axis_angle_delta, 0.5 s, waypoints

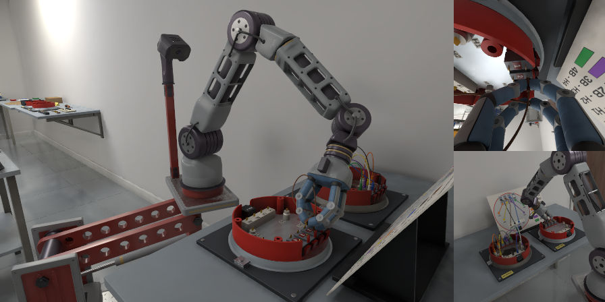R 406 -553 82, -56 -26 -78, 36 -93 5, 0, tips 18 -9 144, 18 6 145, -18 7 145, -18 -8 145. Base. Camera 22 -1037 414, 34 90 -27, 93 -36 -2

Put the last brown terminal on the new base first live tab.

position: -0.1 0.3 0.0; thumb: 0.0 2.7 -1.7; index: 0.0 -3.9 -3.1; middle: 0.0 -4.0 -3.0; ring: 0.0 4.1 -3.1
base: 0.0 0.0 0.0
